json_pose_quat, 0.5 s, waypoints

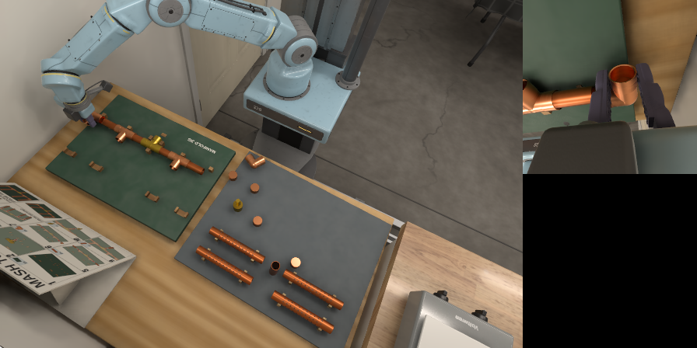R 539 -433 44, 0 -1 -100, -1 -100 1, 26. Base. Camera 873 254 883, -45 -17 -88, -46 89 7
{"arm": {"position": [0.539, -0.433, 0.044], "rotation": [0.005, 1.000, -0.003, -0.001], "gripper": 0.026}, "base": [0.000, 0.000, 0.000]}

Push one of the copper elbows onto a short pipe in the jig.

{"arm": {"position": [0.539, -0.425, 0.037], "gripper": 0.001}}
